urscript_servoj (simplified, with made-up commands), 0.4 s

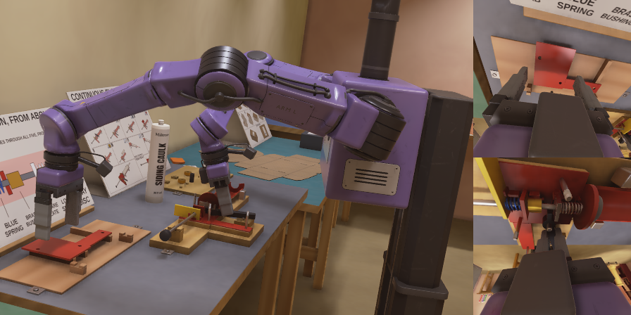R joints 102 30 62 113 -45 -85 94, 344 -74 49, -31 -3 -95, 9 -100 0, 14. L joints 108 15 29 53 -16 -74 25, 652 246 63, 0 0 -100, -19 -98 0, 94. Torso joints 769. Base. Camera 228 1367 492, 7 -98 -21, -99 -10 12
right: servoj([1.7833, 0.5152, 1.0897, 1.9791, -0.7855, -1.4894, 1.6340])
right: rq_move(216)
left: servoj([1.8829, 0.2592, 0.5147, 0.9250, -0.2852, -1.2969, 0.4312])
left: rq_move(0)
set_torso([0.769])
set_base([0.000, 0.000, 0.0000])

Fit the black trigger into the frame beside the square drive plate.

right: servoj([1.7784, 0.5130, 1.0861, 1.9762, -0.7928, -1.4831, 1.6313])
right: rq_move(230)
left: servoj([1.8823, 0.2590, 0.5148, 0.9241, -0.2849, -1.2974, 0.4311])
set_base([0.000, 0.000, 0.0001])
